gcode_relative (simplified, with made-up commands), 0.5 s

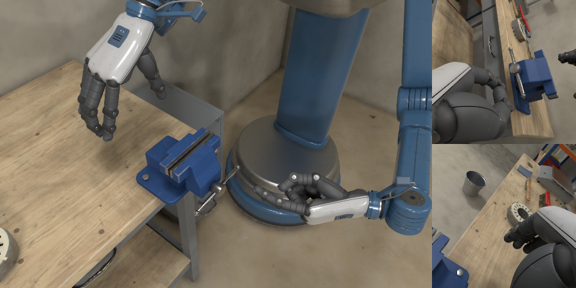R 832 -39 187, 0 0 -100, 100 0 0, 136, tips 21 -15 175, 30 148 177, 6 149 178, -18 150 173, -40 147 146. L 645 259 37, -23 -97 9, -91 25 33, 0, tips 47 -110 134, 41 -156 172, 8 -57 91, -14 -54 83, -31 -53 77. Camera 1165 447 680, -54 -42 -73, -62 78 1

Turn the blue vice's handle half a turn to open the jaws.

T1 G91 G1 X0.0 Y0.1 Z0.0
T2 G91 G1 X13.4 Y-45.2 Z-1.5 A-0.1 B0.1 C-0.7 S0.0
